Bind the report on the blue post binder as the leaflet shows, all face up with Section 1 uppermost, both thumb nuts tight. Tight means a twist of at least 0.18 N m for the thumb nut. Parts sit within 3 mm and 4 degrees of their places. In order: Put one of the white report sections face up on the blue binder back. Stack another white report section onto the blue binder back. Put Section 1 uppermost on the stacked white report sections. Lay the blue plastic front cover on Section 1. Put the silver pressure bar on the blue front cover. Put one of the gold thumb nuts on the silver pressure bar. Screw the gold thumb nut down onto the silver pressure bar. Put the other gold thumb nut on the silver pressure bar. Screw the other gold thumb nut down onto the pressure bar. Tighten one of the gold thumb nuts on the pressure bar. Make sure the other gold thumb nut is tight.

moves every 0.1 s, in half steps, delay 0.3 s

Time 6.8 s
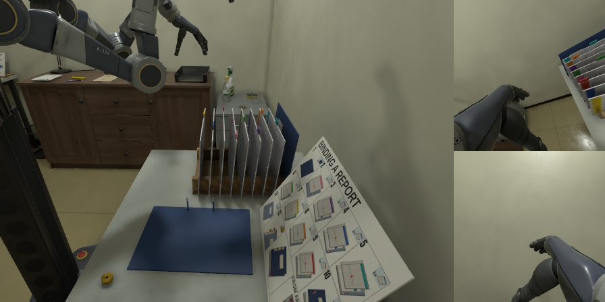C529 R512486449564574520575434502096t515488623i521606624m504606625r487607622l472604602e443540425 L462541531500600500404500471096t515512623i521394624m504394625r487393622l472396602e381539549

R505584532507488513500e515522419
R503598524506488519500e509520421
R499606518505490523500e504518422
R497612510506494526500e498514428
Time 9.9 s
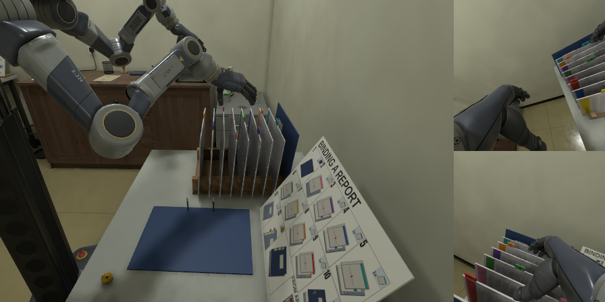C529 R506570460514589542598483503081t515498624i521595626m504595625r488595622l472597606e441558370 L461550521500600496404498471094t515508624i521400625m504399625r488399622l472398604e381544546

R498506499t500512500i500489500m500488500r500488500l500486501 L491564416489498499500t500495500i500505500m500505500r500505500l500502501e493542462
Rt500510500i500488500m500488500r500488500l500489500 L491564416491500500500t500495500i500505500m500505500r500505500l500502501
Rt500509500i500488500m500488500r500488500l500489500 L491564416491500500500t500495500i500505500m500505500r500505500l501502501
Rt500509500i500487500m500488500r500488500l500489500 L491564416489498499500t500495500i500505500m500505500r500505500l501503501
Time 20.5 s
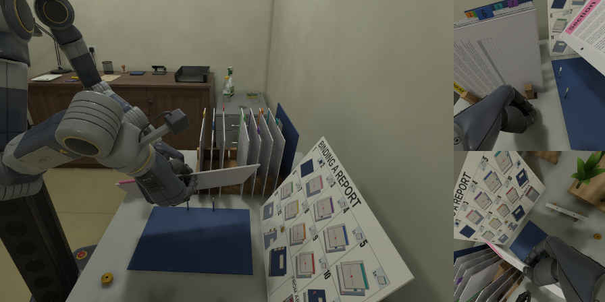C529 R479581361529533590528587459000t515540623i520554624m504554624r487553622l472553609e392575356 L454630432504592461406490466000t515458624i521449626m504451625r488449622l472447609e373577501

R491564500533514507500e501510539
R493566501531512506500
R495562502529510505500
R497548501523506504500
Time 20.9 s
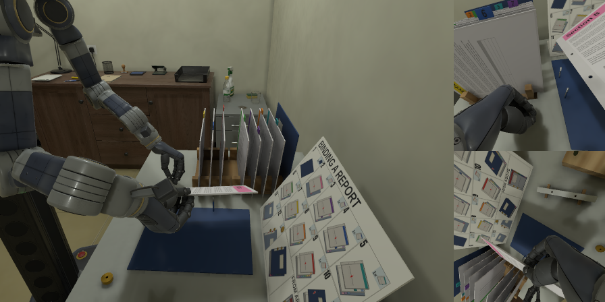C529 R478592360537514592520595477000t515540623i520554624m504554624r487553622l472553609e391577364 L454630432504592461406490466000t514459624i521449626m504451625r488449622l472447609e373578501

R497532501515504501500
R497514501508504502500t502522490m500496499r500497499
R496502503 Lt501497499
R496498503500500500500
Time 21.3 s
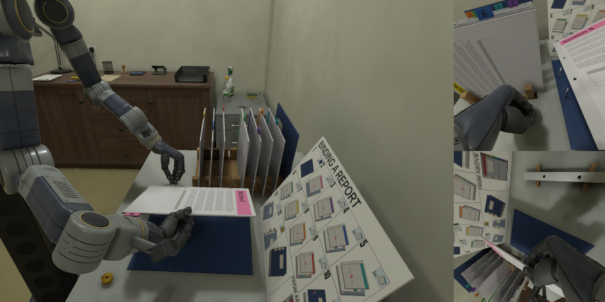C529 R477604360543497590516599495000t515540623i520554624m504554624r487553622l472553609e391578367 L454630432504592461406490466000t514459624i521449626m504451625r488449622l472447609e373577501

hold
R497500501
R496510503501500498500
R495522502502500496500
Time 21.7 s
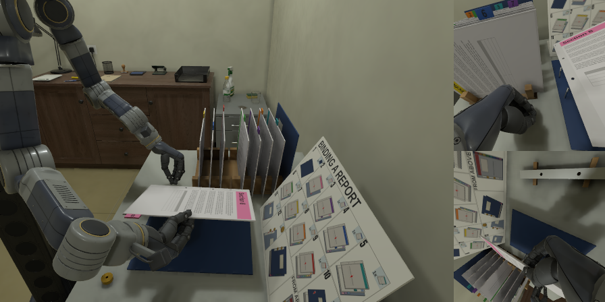C529 R477605360544496590515599497000t515540623i520554624m504554624r487553622l472553609e391578368 L454630432504592461406490466000t515459624i521449626m504451625r488449622l472447609e373577501

R494528503502500496500
R494524503502500496500
R496512503
R497502501
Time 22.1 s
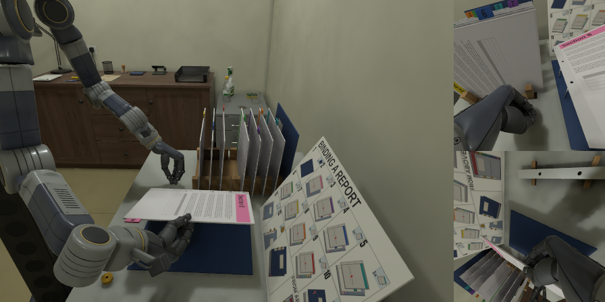C529 R477609360544495590517599497000t515540623i520554624m504554624r487553622l472553609e391578368 L454630432504592461406490466000t515459624i521449626m504451625r488449622l472447609e373577501

hold
hold
R498504504498502499500
R498512504
R498516504498502499500
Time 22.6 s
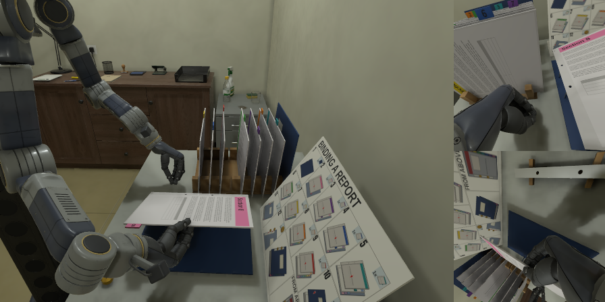C529 R476612361544494590518598498000t515540623i520554624m504554624r487553622l472553609e391578368 L454630432504592461406490466000t515459624i521449626m504451625r488449622l472447609e373577501

R498514504496502500500
hold
R497500501
hold
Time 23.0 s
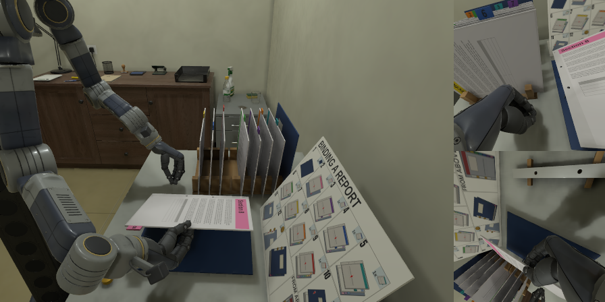C529 R476615361545496589518598495000t515540623i520554624m504554624r487553622l472553609e391579370 L454630432504592461407490466000t515459624i521449626m504451625r488449622l472447609e373577501

hold
R497506501494500503500
R498516499485502506500
R498526499479502509500
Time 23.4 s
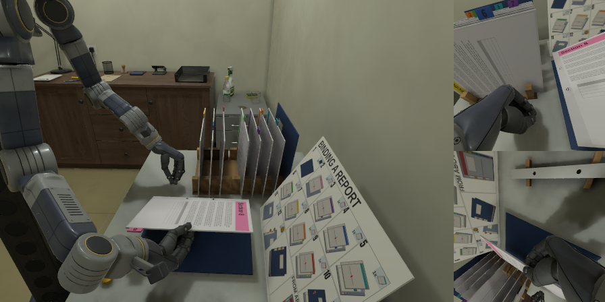C529 R476616361545497589518598494000t515540623i520554624m504554624r487553622l472553609e391579370 L454630432504592461407490466000t515459624i521449626m504451625r488449622l472447609e373577501

R497532501474502511500e500504525
R497536501470504513500t502523490m501495498r501497499
R496538498470504513500
R497534496470504513500
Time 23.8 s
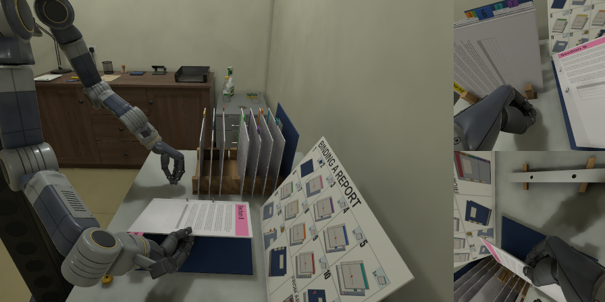C529 R476620361546508589514598484000t515541623i520554624m504554624r487553622l472553609e390579372 L454630432504592461406490466000t515459624i521449626m504451625r488449622l472447609e373577501

R497530496471504511500t501517493i500489496m500496498r500497499
R499524497476504510500t500505498i500496498m500498499r500499499
R498516499483502507500t500499500i500500499m500501500r500501500l500501500
R498508499t500497500i500501500m500502500r500502500l500501500
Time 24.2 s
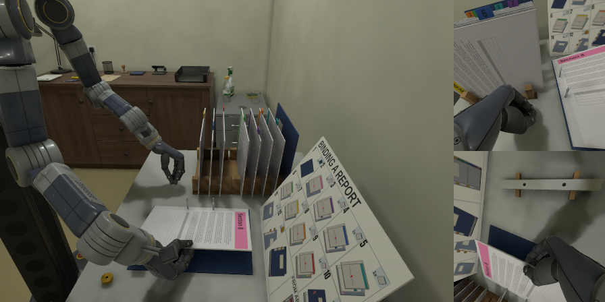C529 R476630360546532583503592462000t515542623i520555625m504554625r487553622l472553609e390580377 L454630432504592461407490466000t515459624i521449626m504451625r488449622l472447609e373577501

Rt500496500i500502500m500503500r500504500l500502500
Rt500496500i500503500m500504500r500504500l500502500
Rm500505500l500503500
R497498496i500501499m500506500
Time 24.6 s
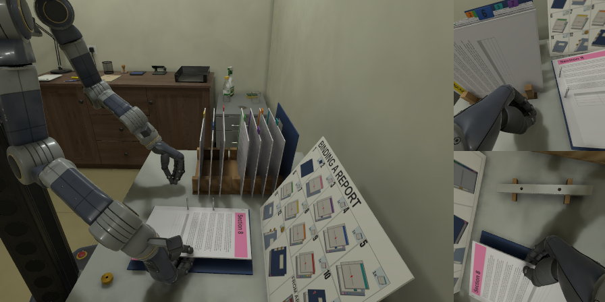C529 R476634359545545577498587450001t515540623i520558625m504555625r487554622l472555609e389580379 L454630432504592461406490466000t515459624i521449626m504451625r488449622l472447609e373577501

R497494480500500500500i500499500m500506501r500501500
R496488461m500506501
R498470462497494496500m500504501
R500450475494488494500m500500501
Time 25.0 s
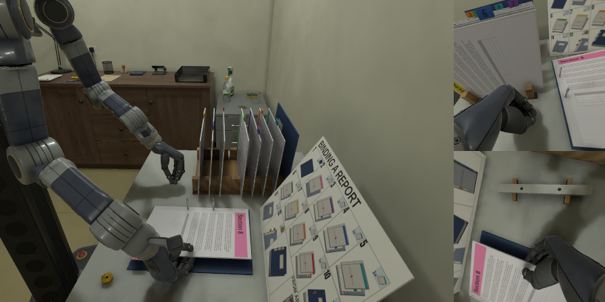C529 R476634359545545577498587450007t515536623i520560625m504556623r487558622l472558609e389580379 L454630432504592461406490466000t515459624i521449626m504451625r488449622l472447609e373577501

R505428496490484490500t500498500m500498500r500502499l500503500
R507412513487480486500t500497501i501501500m500498500r500504499l500505500
R508402523485476485500
R509396521485474485500t500498501i501502500m500501500
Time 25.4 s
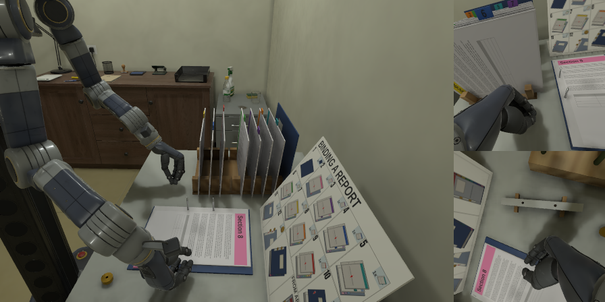C529 R476628352543546578502585448009t515536623i520559625m504562625r487559622l472558609e391580375 L454630432504592461406490466000t515459624i521449626m504451625r488449622l472447609e373577501

R509396521486474483500m500501500r501500500e506496472
R509398521486472483500l501501500
R510398524485472485500
R511400529484474484500
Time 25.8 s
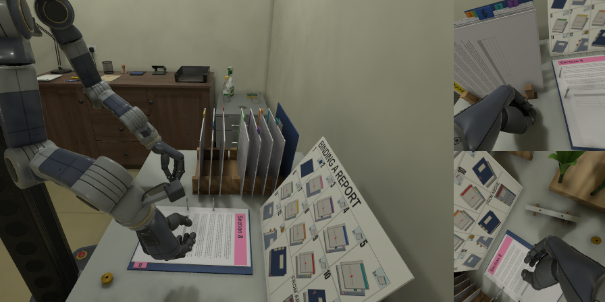C529 R478607355535551579520578440012t515533624i521560625m504561625r487562621l472563609e391579374 L454630432504592461406490466000t515459624i521449626m504451625r488449622l472447609e373577501

R514408537485474482500
R518420546486472483500
R524434556486472483500
R528444565486474483500e531484469
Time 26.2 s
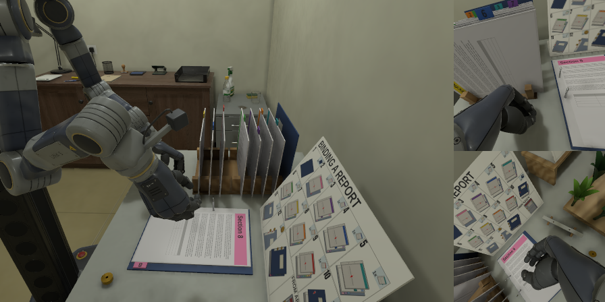C529 R481582361524558577544565438014t515533624i521561625m504561625r488562621l473564609e396577364 L454630432504592461406490466000t515459624i521449626m504451625r488449622l472447609e373578501

R531458576485474482500e531484476
R534472587484474484500
R538484594485474485500 Li500502499
R539492596486476483500
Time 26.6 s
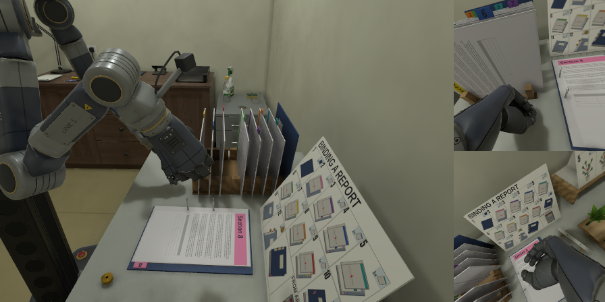C529 R486570372516564575562553442014t515533624i521561625m504561625r488562621l473564609e402574358 L454630432504592461406490466000t515459624i521449626m504451625r488449622l472447609e373577501

R539496596486478483500
R539496596485478485500
R539496596487476486500e557476499
R539498599488476484500e560474503
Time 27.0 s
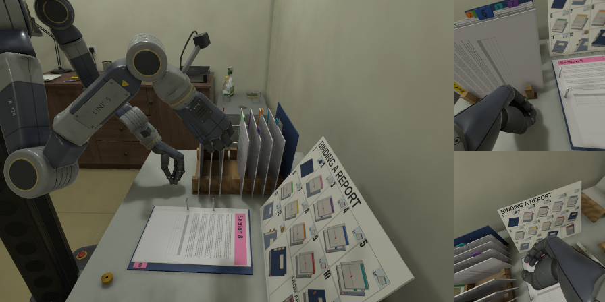C529 R496566395509572569580536451014t515533624i521561625m504561625r488562621l473564609e413571357 L454630432504592461407490466000t515458624i522449626m504451625r488449622l472447609e373577501

R539498599486478483500e561472513
R539498596485478485500
R539496596485476485500
R539498596486476483500
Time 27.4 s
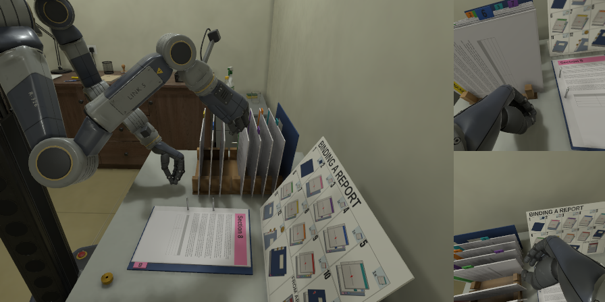C529 R504566414506578563590524463014t515533624i521561625m504561625r488562621l473564609e423567357 L454630432504592461406490466000t515458624i522449626m504451625r488449622l472447609e373578501

R537500595488478484500 Li499503499
R537502591487478486500e553462540
R533512577487480486500e542468536
R526526562491484488500e526480532 Li500503499
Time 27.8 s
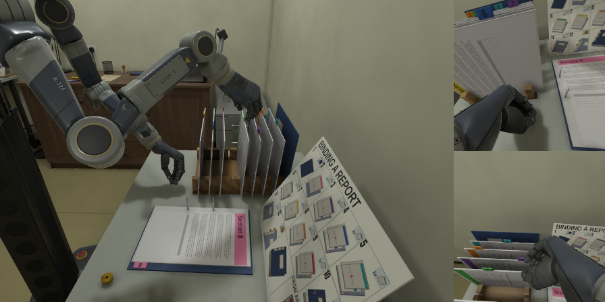C529 R513566435504584554597510478014t515533624i521561625m504561625r488562621l473564609e437559363 L454630432504592461407490466000t515458624i522449626m504451625r488449622l472447609e373578501

R519538549492486489500
R514542537491488491500
R511540526495490493500
R508532518497494494500
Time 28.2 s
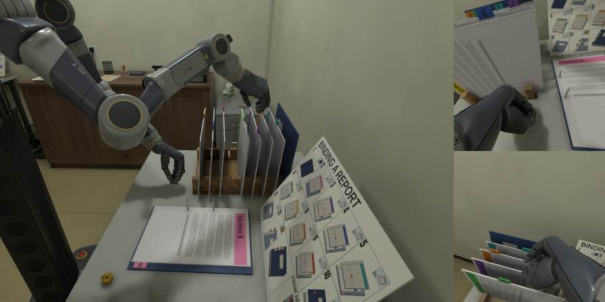C529 R521571454504589546600498495014t515533624i521561625m504562625r488562621l473564609e447552373 L454630432504592461406490466000t515458624i521449626m504451625r488449622l472447609e373577501

R502518508497498496500
hold
R498500499500500500500
hold
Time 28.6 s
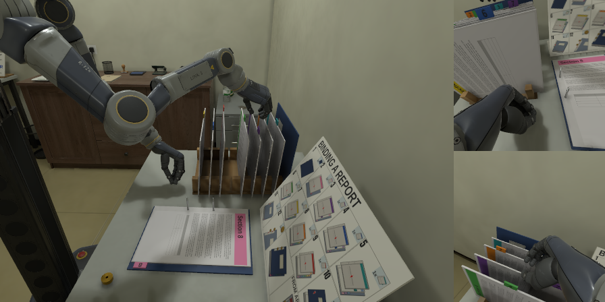C529 R524578460505590543600493502014t515533624i521561625m504562625r488562621l473564609e447553376 L454630432504592461407490466000t515458624i522449626m504451625r488449622l472447609e373577501

R498500499
R496514500
R496528500
R496534500
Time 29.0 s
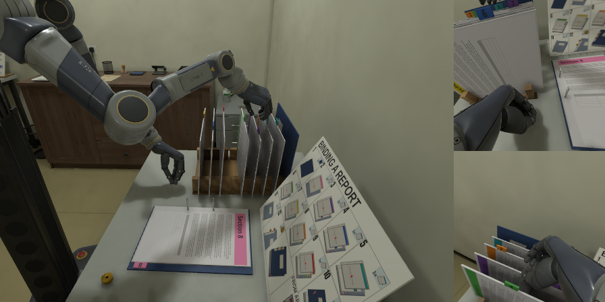C529 R524579460505590542600493502014t515533624i521561625m504561625r488562621l473564609e447553376 L454630432504592461406490466000t515458624i522449626m504451625r488449622l472447609e373577501

R496530500t500504500i500497500m500496500r500496500l499496500
R493524501i500496500
R493518501t500501500i500501500m500501500l500497500
R494512499t501508497i500497499m500499499
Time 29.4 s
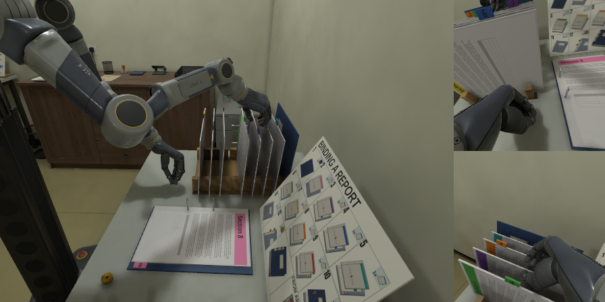C529 R523586460505590542600493502012t515533624i521561625m504561625r488561622l473563609e445555377 L454630432504592461406490466000t515458624i522449626m504451625r488449622l472447609e373577501

R494512499t500501500i500498500m500499500
R494508499t501507498i500496499m500498500
Rt501514495i500493498m500496499
Rt502521491i499490496m500494498r500496500l500497500
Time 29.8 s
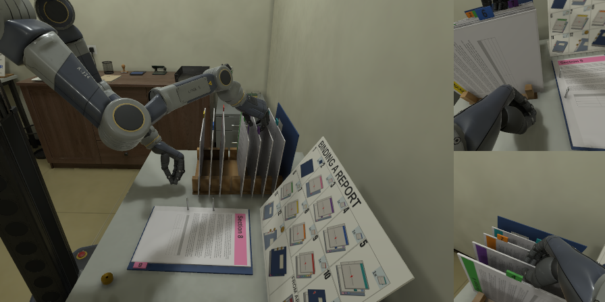C529 R522590460505590542600493502003t515539623i521558625m504558625r488558621l473560609e443557377 L454630432504592461406490466000t515458624i522449626m504451625r488449622l472447609e373577501

Ri499489496m500495498l500496500
Rt502518492i499488495
Rt502519491i500487494m500494497r500496498l500497500
hold
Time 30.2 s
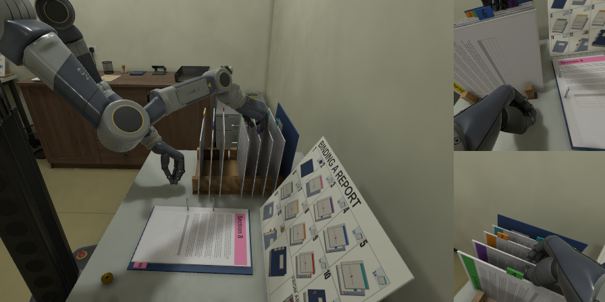C529 R522590460505590542600493502000t516543622i521557625m504557625r488557622l473558609e443557376 L454630432504592461406490466000t515458624i522449626m504451625r488449622l472447609e373577501

Ri499487495
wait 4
R498496499
hold
hold
hold
R497492501
R498474499500498500500e514486496
R500454500499494502500e524474493
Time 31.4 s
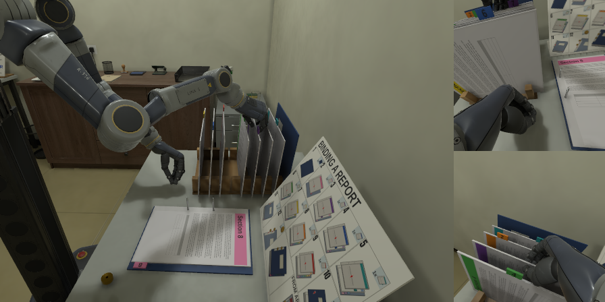C529 R522590460505590542600493502000t515543622i520556625m504556624r487555621l472556610e443557376 L454630432504592461406490466000t515458624i522449626m504451625r488449622l472447609e373577501

R504434500499488506500
R505420498499482506500
R506416489499480506500i500486494r500499500l500499499
R504420475499482506500
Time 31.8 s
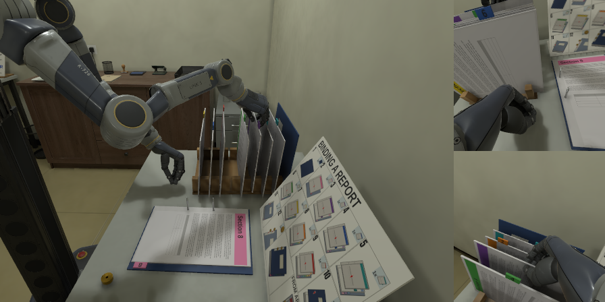C529 R523581460501591542600495507000t515543622i520556625m504556624r488555621l473555609e447553375 L454630432504592461406490466000t515458624i522449626m504451625r488449622l472447609e373578501

R504440443500488504500
R502466412501494503500e493490446
R502480396
R501486394t501519492r501498499
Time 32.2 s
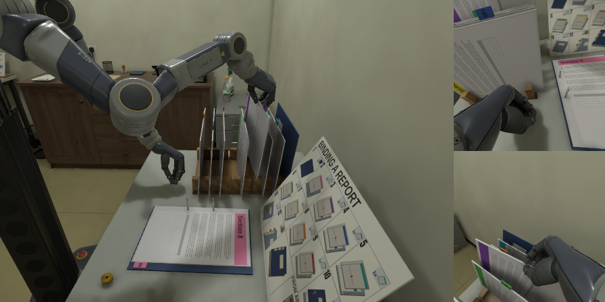C529 R524566456493591541598499519000t516543622i521556625m504556624r487555621l473554609e452546373 L454630432504592461406490466000t515458624i522449626m504451625r488449622l472447609e373578501

R502488396
R501488398499498502500
R501488398e477498454
R501488398e477494454
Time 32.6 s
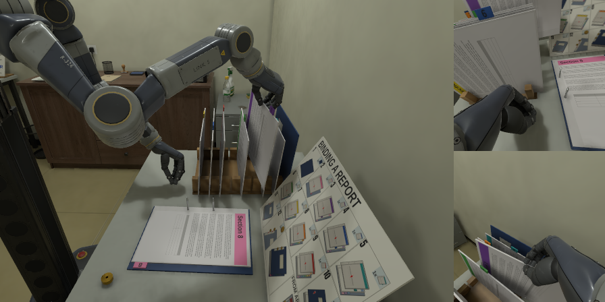C529 R525562433492591542598499521000t516543623i521556625m504556624r488555621l473554609e448546361 L454630432504592461406490466000t515458624i522449626m504451625r488449622l472447609e373577501

R500486395e478494461
R500486395e478494465
R499488397e481492467
R496488402499504502500e483490468
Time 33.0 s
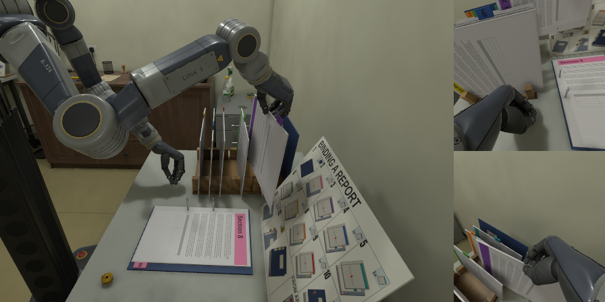C529 R525560409491591541598500521000t516543623i521556625m504556624r488555621l473554609e442547350 L454630432504592461406490466000t515458624i522449626m504451625r488449622l472447609e373578501

R485490419503514506500e477496471
R471492436505522512500
R461494458506528515500
R458496477505532516500
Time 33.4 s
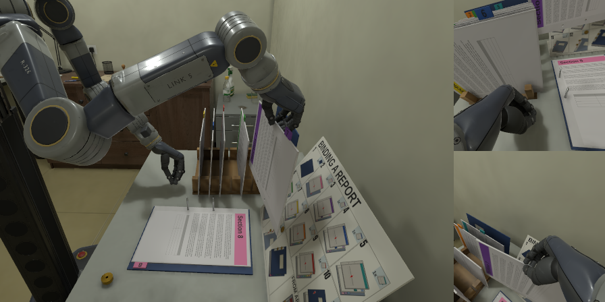C529 R525558387491590542598501519000t516543623i521556625m504556624r488555621l473554609e437546342 L454630432504592461406490466000t515458624i522449626m504451625r488449622l472447609e373578501

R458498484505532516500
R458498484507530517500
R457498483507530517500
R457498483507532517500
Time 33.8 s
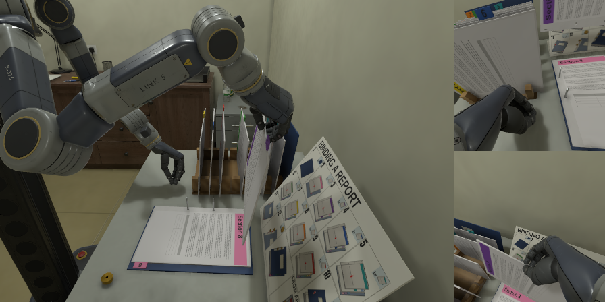C529 R517557378491587548599511497000t516543623i521556625m504556624r488555621l473554609e430548338 L454630432504592461406490466000t515458624i522449626m504451625r488449622l472447609e373577501

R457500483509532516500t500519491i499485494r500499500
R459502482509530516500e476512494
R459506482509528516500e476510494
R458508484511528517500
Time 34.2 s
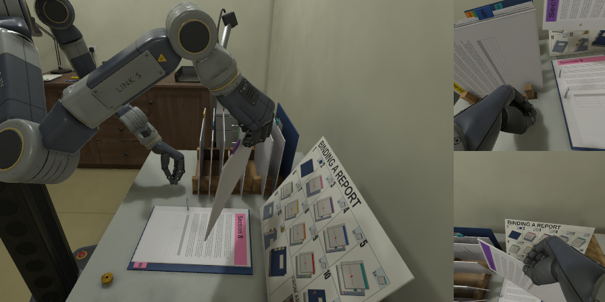C529 R508557374493583555593525474000t516543623i521556625m504556624r488555621l473554609e424552337 L454630432504592461407490466000t515458624i522449626m504451625r488449622l472447609e373577501

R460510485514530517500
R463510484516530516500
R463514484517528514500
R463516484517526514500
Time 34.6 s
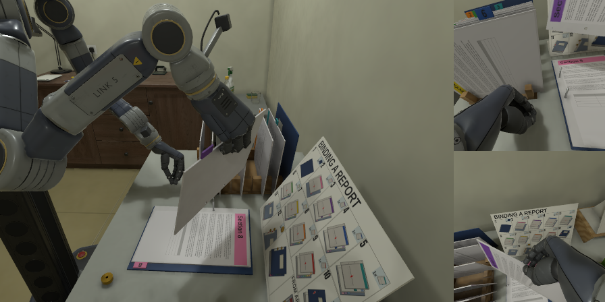C529 R500559371497578563581539456000t515542623i521556625m504556624r488555621l473554609e418555337 L454630432504592461406490466000t515458624i522449626m504451625r488449622l472447609e373577501

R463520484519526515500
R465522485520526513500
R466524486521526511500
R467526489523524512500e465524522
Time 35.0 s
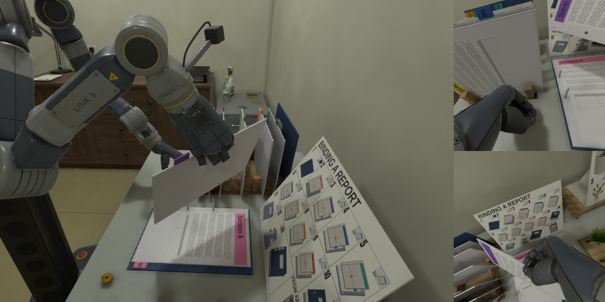C529 R492563367504568573565554446000t515542623i521555625m504556624r488555622l473554609e411561340 L454630432504592461406490466000t515458624i522449626m504451625r488449622l472447609e373577501

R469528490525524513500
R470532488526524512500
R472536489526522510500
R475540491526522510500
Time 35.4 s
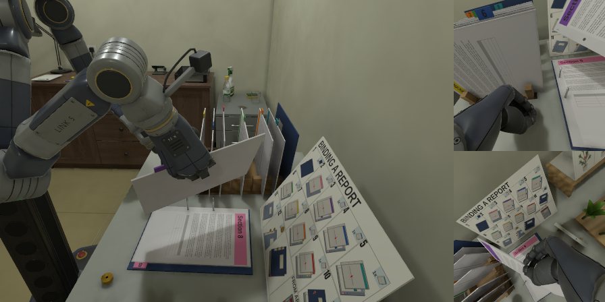C529 R485569364515554583546571446000t515541623i521555625m504556624r488555621l473554609e402569347 L454630432504592461406490466000t515458624i522449626m504451625r488449622l472447609e373577501

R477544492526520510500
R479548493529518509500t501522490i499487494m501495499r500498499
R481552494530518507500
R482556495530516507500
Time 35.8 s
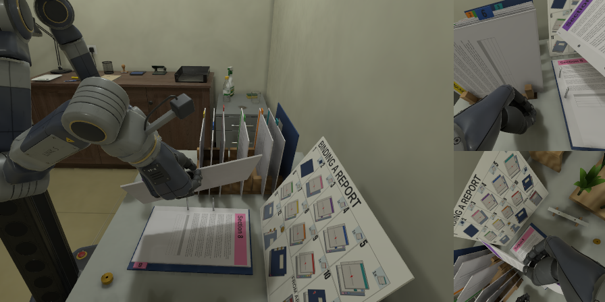C529 R481577362525540588533582454000t515541623i521555625m504556624r488555621l473554609e396573354 L454630432504592461406490466000t515458624i522449626m504451625r488449622l472447609e373577501

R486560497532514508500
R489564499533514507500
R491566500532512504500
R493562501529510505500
